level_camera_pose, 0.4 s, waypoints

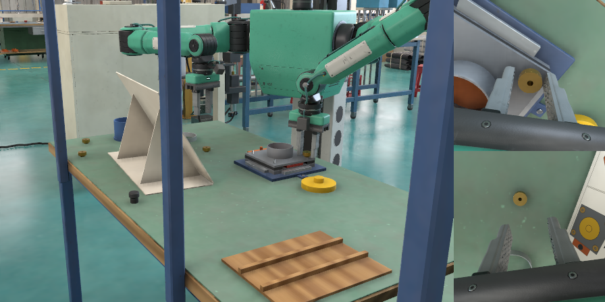R -76 340 1640, -1 100 -1, -68 -1 -73, 42. L 241 430 1473, -1 100 2, 81 2 -58, 35. Base. Camera 1262, 0 28 96, 100 -1 0
R481585660499600499432499427042 L560607618499600502581502442035 B500500500

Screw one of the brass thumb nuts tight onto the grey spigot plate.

L560607618499600502596500528000
